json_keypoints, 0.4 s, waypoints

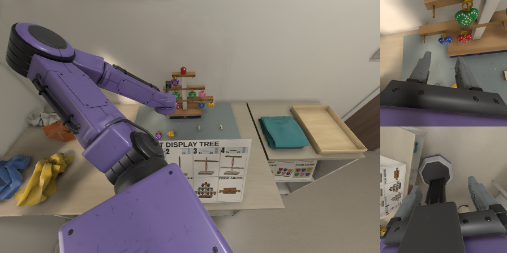R 385 -177 391, 0 0 -100, 0 -100 0, 94. L 291 603 173, 26 64 -72, 71 -63 -31, 49. Base. Head 57 52. Camera 91 64 710, 34 52 -78, 84 -54 0
{"right": {"points": [384.8, -177.2, 511.4, 384.8, -120.2, 391.4, 385.0, -234.2, 391.4]}, "left": {"points": [260.4, 525.5, 259.1, 315.5, 581.2, 161.9, 266.9, 624.5, 183.4]}, "base": [0.0, 0.0, 0.000], "head": [1.001, 0.899]}

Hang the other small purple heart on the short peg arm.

{"right": {"points": [384.8, -177.4, 511.1, 384.9, -120.4, 391.1, 385.0, -234.4, 391.1]}, "left": {"points": [218.2, 555.7, 224.0, 255.1, 562.9, 105.0, 202.0, 605.9, 110.9]}, "base": [0.3, 0.0, 0.001], "head": [0.997, 0.900]}
